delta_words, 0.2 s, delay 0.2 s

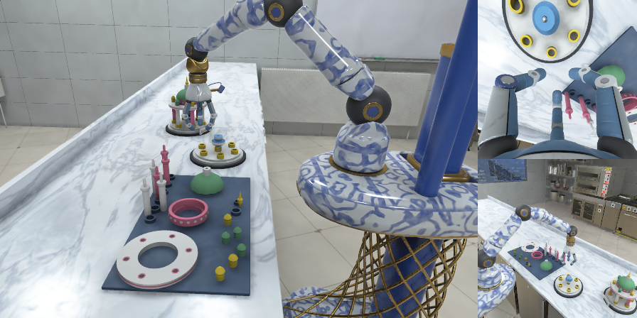R -126 360 1073, 2 100 0, 9 0 -100, 42, tips 0 -29 146, 25 15 146, -25 14 146. Base. Camera 509, 1 41 91, 100 -2 0

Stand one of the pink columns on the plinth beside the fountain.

R left 64 up 12 near 75 ccw 1 tipleft 1 close 1t500500500i500500500m500500500
